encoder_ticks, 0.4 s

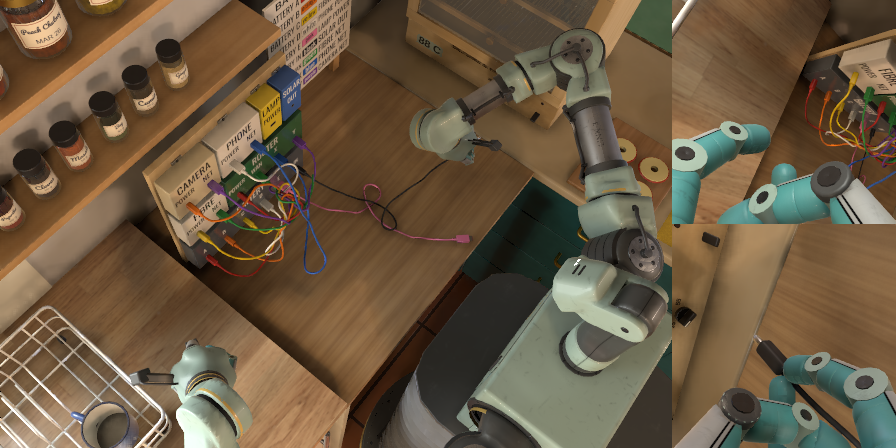R joints 109 47 -127 115 126 -125 28, 421 -398 114, -10 -60 -79, 13 78 -61, 15, tips 0 28 102, 8 4 145, -8 3 146. L joints 81 75 -52 121 -119 95 -7, 485 338 298, 58 -27 -77, 70 -31 64, 29, tips 0 -29 102, 17 -9 146, -17 -9 146. Torso joints 385. Base. Camera 148 435 1333, 27 -36 -89, -77 -64 2
3294,2580,605,3354,3482,626,2361,15,0,28,102,8,4,145,-8,3,146,2974,2902,1460,3420,689,3133,1968,29,0,-29,102,17,-9,146,-17,-9,146,385,0,0,2048

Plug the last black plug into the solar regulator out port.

3362,2633,693,3413,3456,566,2141,0,0,28,101,-2,2,141,2,3,141,2974,2901,1460,3420,688,3134,1968,29,0,-29,102,16,-9,146,-17,-10,146,385,0,0,2048
